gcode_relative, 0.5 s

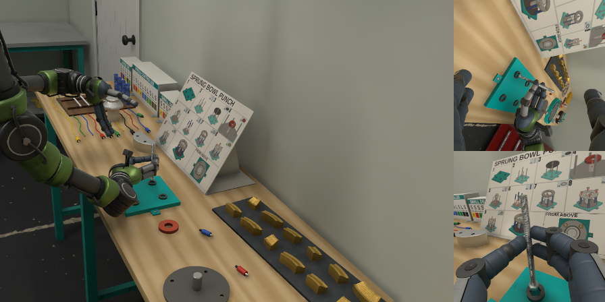R 531 20 99, 86 51 1, 51 -86 0, 2, tips 0 -11 145, 12 9 146, -12 9 146. L 492 193 177, 50 -62 -61, 43 -43 79, 126, tips 0 75 145, 12 -74 147, -12 -74 147. Base. Camera 63 -1190 783, 47 77 -44, 87 -48 9

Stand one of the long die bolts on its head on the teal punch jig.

T1 G91 G1 X-0.5 Y-2.4 Z-8.1 A0.5 B-0.4 C6.1 S0.0
